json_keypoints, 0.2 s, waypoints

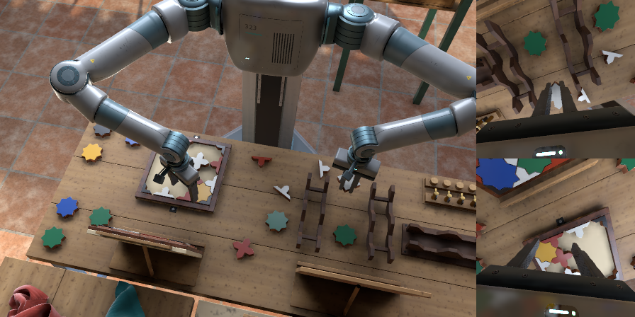R 490 -213 76, 0 0 -100, -55 -83 0, 85. L 405 307 105, 0 -1 -100, -23 -97 0, 21. Base. Camera 1169 98 1429, -52 -10 -85, -17 98 -1
{"right": {"points": [490.2, -213.0, 196.1, 519.0, -169.4, 76.1, 461.2, -256.5, 76.0]}, "left": {"points": [404.4, 307.2, 224.8, 400.0, 286.7, 104.9, 409.4, 326.5, 104.7]}, "base": [0.0, 0.0, 0.000]}

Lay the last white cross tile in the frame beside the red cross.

{"right": {"points": [516.6, -260.2, 196.3, 550.7, -220.7, 76.2, 482.1, -299.6, 76.3]}, "left": {"points": [408.2, 243.3, 247.9, 407.3, 227.8, 127.9, 407.8, 258.4, 127.9]}, "base": [0.0, 0.1, 0.000]}
